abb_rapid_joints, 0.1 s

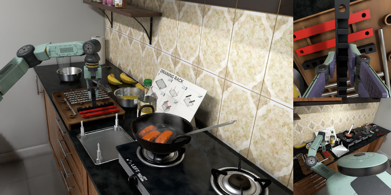R joints -44 116 81 86 64 101 59, 745 -33 139, -1 0 -100, -96 27 1, 19. Torso joints 572. Base. Camera 364 -1334 699, 43 81 -39, 89 -46 4
MoveAbsJ [-44.0,116.2,80.6,85.6,63.9,100.7,59.3], vmax, fine, tool0;
g_MoveTo 19.4;
Set_torso [572.2];
Set_base [0.0,0.0,0.0];

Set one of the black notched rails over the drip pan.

MoveAbsJ [-41.3,115.8,80.2,85.5,64.2,101.0,40.9], vmax, fine, tool0;
g_MoveTo 10.6;
Set_base [-0.1,0.0,0.0];
